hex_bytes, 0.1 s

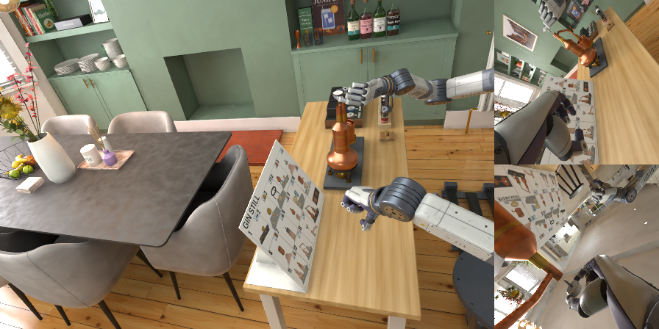R 205 525 1047, -94 -17 30, -31 0 -95, 17, tips 16 25 124, 15 69 125, 7 45 63, -10 43 56, -22 42 51. L 153 688 634, -33 94 11, 10 15 -98, 16, tips 17 -25 106, 17 -68 107, 6 -43 74, -10 -40 66, -21 -39 60. Base. Camera 899, -13 58 81, 98 21 0

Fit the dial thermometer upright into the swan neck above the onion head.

83D8047F08027FD80EFC2800800800800800800800800800800800800800800800800800800800800800D4F800800800800800800800800800800800800800800800800800800
